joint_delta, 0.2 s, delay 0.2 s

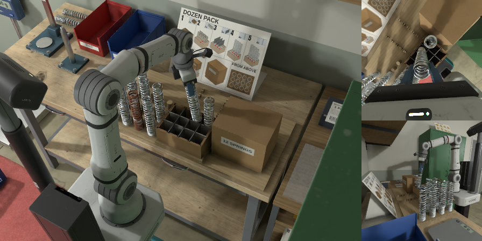R joints 4 -1 111 -6 65 42, 469 -70 276, 9 -8 -99, -70 -71 0, 40. Torso joints 514. Base. Camera -397 -576 1300, 54 34 -77, 49 -87 -5

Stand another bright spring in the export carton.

R531543482532504459492
